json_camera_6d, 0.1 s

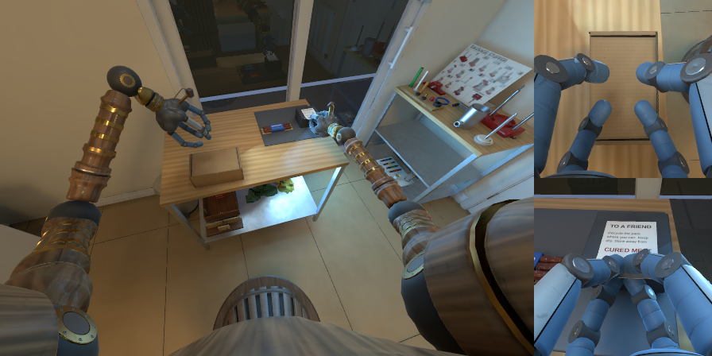R 268 -344 1066, -33 -54 77, 72 39 58, 1, tips 0 -9 179, 11 1 179, 0 12 178, -11 1 178. L -259 -172 752, 56 39 73, 71 23 -66, 46, tips 0 33 179, 33 0 179, 0 -33 179, -33 0 179. Base. Camera 756, 0 -59 -81
{"right": {"position": [0.268, -0.344, 1.066], "rotation": [0.613, -0.745, -0.263, 0.718, 0.387, 0.578], "gripper": 0.001, "thumb": [0.000, -0.009, 0.179], "index": [0.011, 0.001, 0.179], "middle": [0.000, 0.012, 0.178], "ring": [-0.011, 0.001, 0.178]}, "left": {"position": [-0.259, -0.172, 0.752], "rotation": [0.423, -0.893, 0.151, 0.714, 0.226, -0.662], "gripper": 0.046, "thumb": [0.000, 0.033, 0.179], "index": [0.033, 0.000, 0.179], "middle": [0.000, -0.033, 0.179], "ring": [-0.033, 0.000, 0.179]}, "base": [0.000, 0.000, 0.000]}

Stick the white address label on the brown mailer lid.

{"right": {"position": [0.269, -0.357, 1.034], "rotation": [0.614, -0.744, -0.263, 0.717, 0.388, 0.579], "gripper": 0.000, "thumb": [0.000, 0.000, 0.174], "index": [-0.001, 0.000, 0.172], "middle": [0.000, 0.001, 0.172], "ring": [0.000, 0.000, 0.172]}, "left": {"position": [-0.259, -0.172, 0.751], "rotation": [0.423, -0.894, 0.151, 0.714, 0.226, -0.662], "gripper": 0.046, "thumb": [0.000, 0.032, 0.178], "index": [0.033, 0.000, 0.179], "middle": [0.000, -0.033, 0.179], "ring": [-0.033, 0.000, 0.179]}, "base": [0.000, 0.000, -0.001]}
